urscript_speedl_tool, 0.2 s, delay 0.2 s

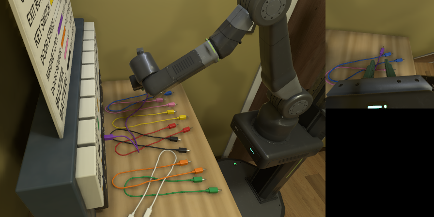R -25 566 735, 2 79 61, 94 -23 26, 28. Camera 643, 5 68 73, 100 -7 0

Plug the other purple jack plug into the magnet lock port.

speedl(in_tool([0.031, -0.028, 0.080, -0.40, -0.19, 0.28]), a=5)
rq_move(191)
